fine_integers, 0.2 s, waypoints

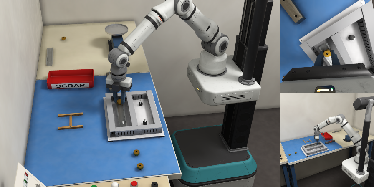R 611 269 897, 0 0 -100, -88 48 0, 24. Base. Camera 821 1727 1959, -17 -80 -57, -98 20 0
61136,26863,89672,15999,-26982,33,2397,0,0,0

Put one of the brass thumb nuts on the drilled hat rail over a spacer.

61161,26867,89691,11359,-29272,77,0,-79,-5,3
